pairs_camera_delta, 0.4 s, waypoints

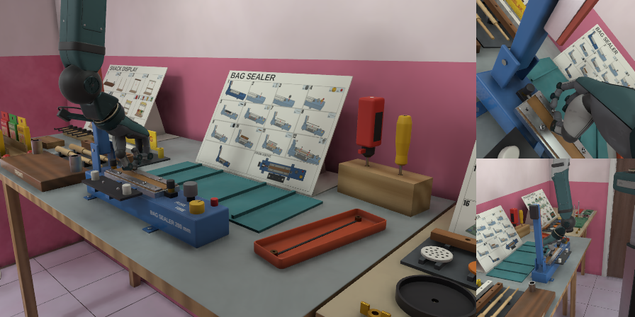R -228 28 928, 8 96 27, 56 -26 79, 0, tips 11 38 106, 26 53 107, 7 44 70. Base. Camera 1138, -1 -96 -26

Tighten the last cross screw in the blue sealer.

position x=+0 y=+0 z=+0 rotation rx=-0.1 ry=+0.1 rz=+0.0 thumb thumb_x=+7 thumb_y=+5 thumb_z=-3 index index_x=-4 index_y=-6 index_z=-3 middle middle_x=+0 middle_y=+0 middle_z=+0 | base forward=+0 left=+0 turn_left=+0.0
